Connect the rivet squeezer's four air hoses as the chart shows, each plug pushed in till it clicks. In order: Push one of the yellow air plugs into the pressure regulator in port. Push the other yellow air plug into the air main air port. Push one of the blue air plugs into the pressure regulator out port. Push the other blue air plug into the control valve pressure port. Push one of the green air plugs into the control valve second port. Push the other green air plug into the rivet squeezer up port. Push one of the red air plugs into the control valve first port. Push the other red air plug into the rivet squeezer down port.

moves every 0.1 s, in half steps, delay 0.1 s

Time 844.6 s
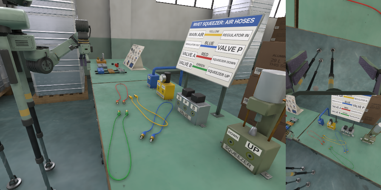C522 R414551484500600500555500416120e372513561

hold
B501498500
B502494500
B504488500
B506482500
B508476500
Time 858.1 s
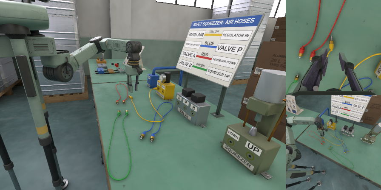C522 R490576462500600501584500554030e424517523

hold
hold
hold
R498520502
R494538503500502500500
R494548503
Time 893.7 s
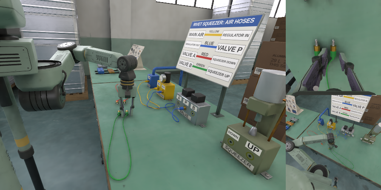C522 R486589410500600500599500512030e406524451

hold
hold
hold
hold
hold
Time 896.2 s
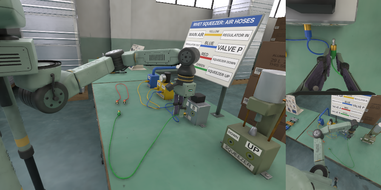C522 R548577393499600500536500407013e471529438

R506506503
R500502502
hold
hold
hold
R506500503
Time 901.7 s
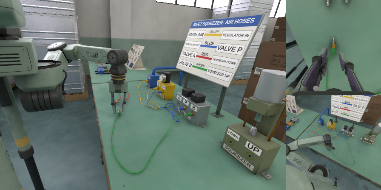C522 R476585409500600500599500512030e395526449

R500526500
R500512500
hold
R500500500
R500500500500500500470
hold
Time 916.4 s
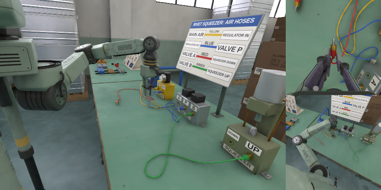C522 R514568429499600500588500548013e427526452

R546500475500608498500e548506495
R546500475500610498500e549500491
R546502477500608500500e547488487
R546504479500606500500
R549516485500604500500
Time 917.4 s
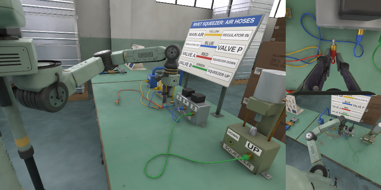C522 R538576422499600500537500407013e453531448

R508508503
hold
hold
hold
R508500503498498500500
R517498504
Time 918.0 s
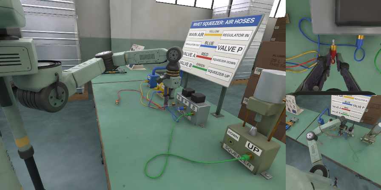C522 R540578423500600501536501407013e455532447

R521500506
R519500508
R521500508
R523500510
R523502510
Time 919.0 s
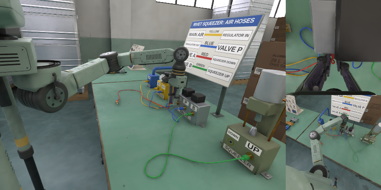C522 R547578425497600499537500407013e461532444

R498500498
R498500498
hold
hold
R498500500500500500517
hold
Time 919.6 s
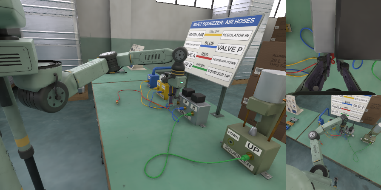C522 R547578425499600500537500407013e460532445

hold
hold
hold
hold
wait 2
R498490498
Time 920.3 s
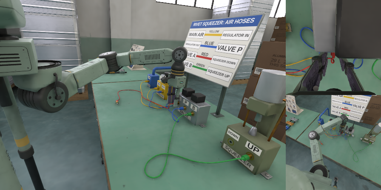C522 R546578425499600500537500407030e460532445

R494478497
R481466496500496500500
R467460495500488500500e470464505
R454472501500464500500e454450507
R446488506500438500500e445460510
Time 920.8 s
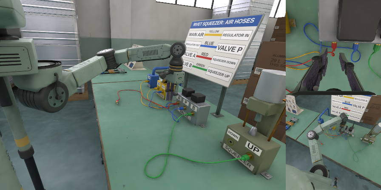C522 R542572424500600500541500409030e456528445

R445496512498416500500
R443498516498398500500
R444500518500392500500e441488512
R444500518500392500500
R444500518498392500500
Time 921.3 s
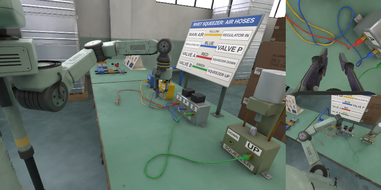C522 R527570427500600500594500466030e440520449

R442500520498388502500
R444500520500390502500e441478498
R446500520500390502500e444504506
R444500520500390500500e442510506
R446500520500392500500e441492496
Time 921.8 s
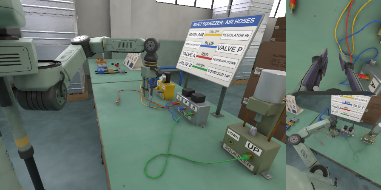C522 R512570433500600500578500562030e424516449

R444500520500390500500e441500496
R446498520500392500500e443498494
R444500522500390502500e443506496
R444500520500390502500e445504494
R444500520500388500500e442490484
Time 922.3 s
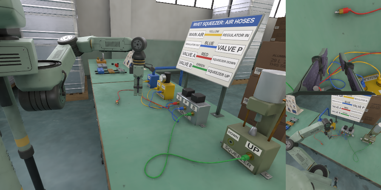C522 R497570438500600501489499599030e408516448

R446498520500392500500e444500486
R444500520500392500500e444502484
R444502522498392500500e446504484
R444506520500394502500e448506483
R444512520500400502500e448502479
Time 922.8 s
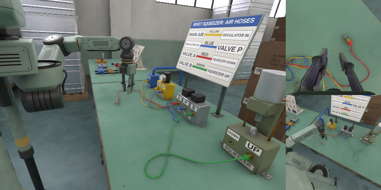C522 R482570444500600500410500543030e392516444

R448520518500426500500e449492473
R454526517500452500500e455498477
R467524512500478500500
R481516508
R490506503
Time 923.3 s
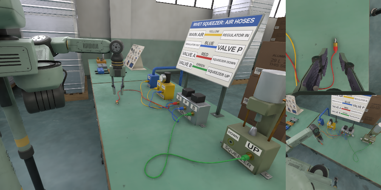C522 R469575448500600500401500484030e379517439

hold
hold
R498518500500498502500
R498538500500496502500
R498548502500496500500
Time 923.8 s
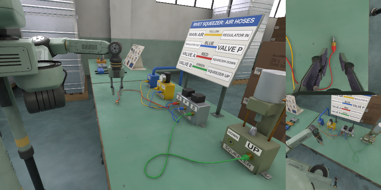C522 R468577449500600500401500483030e378518439

R498544502
R498536500500498500500
R500526498
R500514500
R500504500
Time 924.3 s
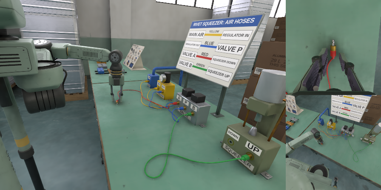C522 R467588449499600500402499481030e378522440

hold
R500498500500500498470
hold
R500500500500500500500
hold
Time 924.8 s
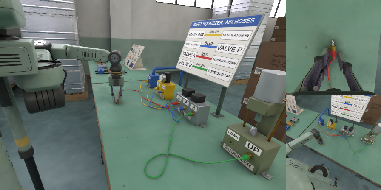C522 R467588449500600500402500481019e378522440

hold
hold
hold
hold
hold
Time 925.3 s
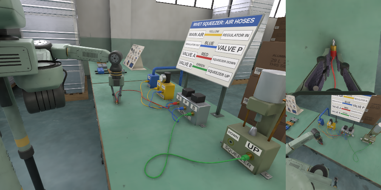C522 R467588449500600500402500481013e378522440

hold
R502484500
R504468498
R512448485500504500500
R525434471500512500500
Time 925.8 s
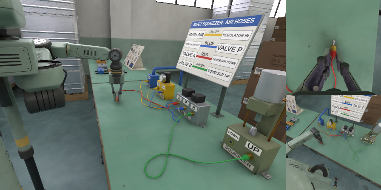C522 R468584448500600500402500481013e378521440

R541432451500532502500
R554438438498556504500
R561460429498578504500
R565478427500594504500e586510537
R566492425500600504500
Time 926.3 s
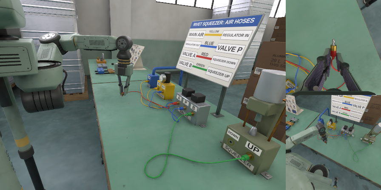C522 R481569433498600501405497530013e391514443

R567500425502600504500
R567502425502602502500
R567500425502602502500
R565500427502598502500
R567500425504600500500
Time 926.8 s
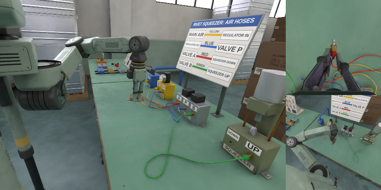C522 R499568413497600506469493595013e418518450

R567502425504600498500
R567500425504602498500
R567500425504602498500e595526486
R565500427502598498500
R567500425502600496500
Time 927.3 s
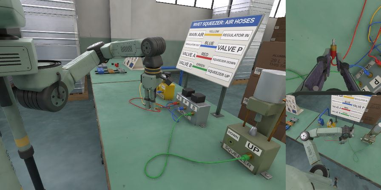C522 R517568392506599509558490580013e446522448

R567502425502600496500
R567502427501600494500
R567500427499600494500
R567500425497600494500
R568500424497600494500
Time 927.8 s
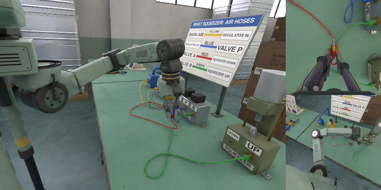C522 R535568372514599500599486501013e468529440

R571502426497602494500
R569506428497602494500
R571516430495598494500
R574526436496590496500
R575534452498568496500
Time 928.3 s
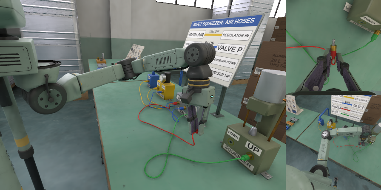C522 R554571352509598485560482422013e487536426

R573536470498544496500
R557530492498522496500
R537520506500506498500
R517508508
hold
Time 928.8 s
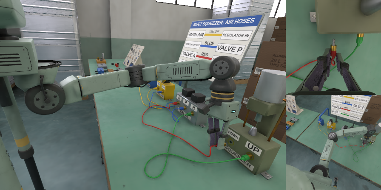C522 R568578347506598481535481408013e497541413

hold
hold
hold
R508498503
R517498506498498502500
R521500506
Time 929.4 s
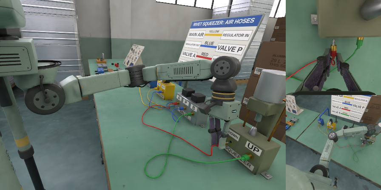C522 R570578348506598481535480408013e497541413

R521500508
R521500508
R523500510
R523502510
R523502510
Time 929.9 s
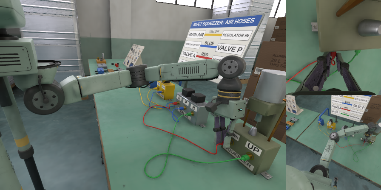C522 R574578349504598480536480409013e499540410

R519502508
hold
R506502503
R498502500
hold
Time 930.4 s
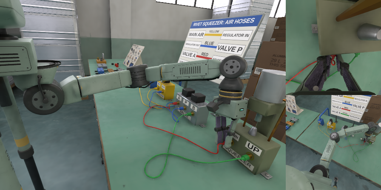C522 R575578349504598481536480409013e499540409

R498500500
hold
hold
R498500500500500500516
hold
hold
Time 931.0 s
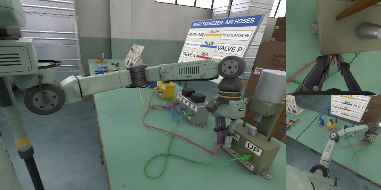C522 R575578350505598481536480409018e499540410

hold
hold
hold
R498494498500500500515
R494484497
R481466494
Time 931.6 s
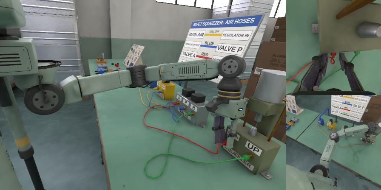C522 R575577349505598481536480409032e499540410

R465442488502500502500e496478502
R450424481506500501500e496460498
R439416476512500503500e487426495
R431418475517500506500e485414488
R429426475521500508500
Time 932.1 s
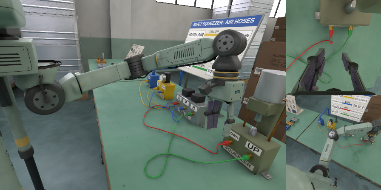C522 R562559345504599487536486408044e497530410

R433448477519502508500
R437470476515502506500
R448486479508500503500
R465494488
R481498494
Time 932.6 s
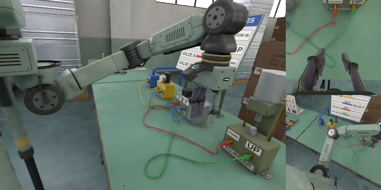C522 R546549339501600500536500407044e494517407

hold
hold
hold
hold
hold
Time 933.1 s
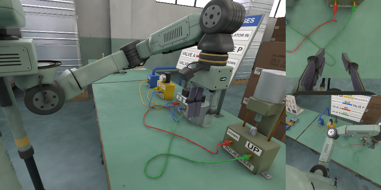C522 R545549339500600500536500407044e494517408

hold
hold
hold
hold
hold
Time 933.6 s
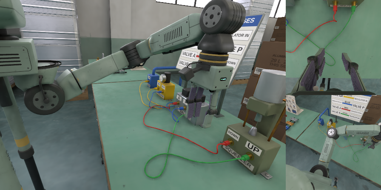C522 R545549339500600500536500407044e494517407

done
